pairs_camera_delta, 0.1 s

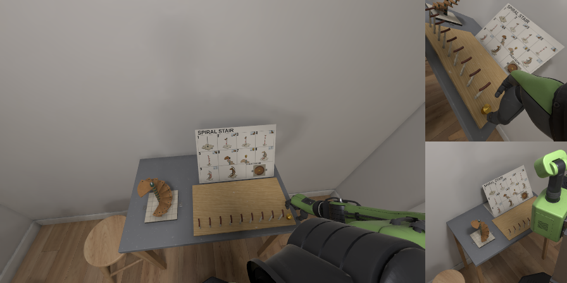R 355 314 757, 0 69 72, -53 -61 59, 25, tips 15 19 125, 15 74 126, 6 44 74, -10 41 66. Base. Head -29 46. Camera 839, 0 -70 -72

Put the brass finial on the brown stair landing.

position x=+0 y=+9 z=+8 rotation rx=-0.1 ry=+0.0 rz=+0.0 grip=+1 thumb thumb_x=+0 thumb_y=+0 thumb_z=+0 index index_x=-1 index_y=+0 index_z=+0 middle middle_x=+0 middle_y=-1 middle_z=+0 ring ring_x=+0 ring_y=+0 ring_z=+0 | base forward=+0 left=+0 turn_left=+0.0
